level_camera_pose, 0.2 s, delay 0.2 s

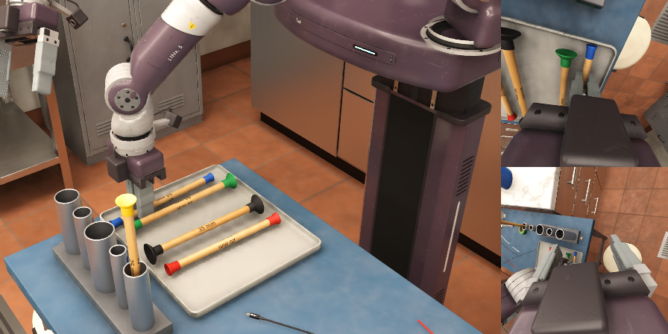R -358 459 900, -8 78 -62, -84 28 47, 94. L -187 675 876, 0 100 0, -66 0 76, 10. Base. Camera 1554, 0 56 83, 100 1 0
R410615475492578438416528547094 L453669469500600500434500576010 B500500500

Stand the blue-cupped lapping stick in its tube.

L453660468489599498437495578000
